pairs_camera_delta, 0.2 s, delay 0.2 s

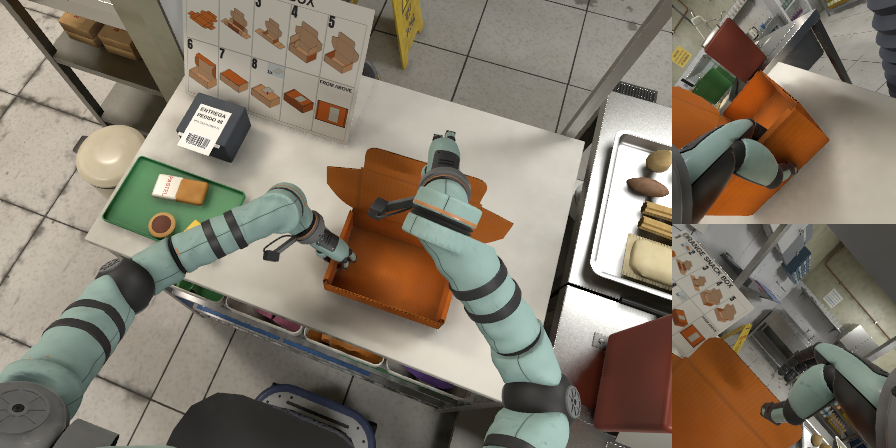R 150 -87 745, 9 8 99, 25 -97 5, 40, tips 13 13 104, 18 66 105, 4 66 105. L -2 78 1000, 2 38 93, -94 -29 15, 3, tips 13 -34 103, 17 -49 105, 2 -50 103. Base. Camera 978, -2 -38 -93

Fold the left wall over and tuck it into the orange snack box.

R: position x=-5 y=-5 z=+37 rotation rx=-7.5 ry=+0.0 rz=+5.1 grip=+1 thumb thumb_x=+0 thumb_y=+0 thumb_z=+0 index index_x=+0 index_y=+0 index_z=+0 | L: position x=-1 y=+0 z=+1 rotation rx=+0.1 ry=-0.1 rz=-0.1 grip=-3 thumb thumb_x=+5 thumb_y=-30 thumb_z=-19 index index_x=-1 index_y=+22 index_z=-12 middle middle_x=+2 middle_y=+10 middle_z=-6 | base forward=+0 left=+0 turn_left=+0.0
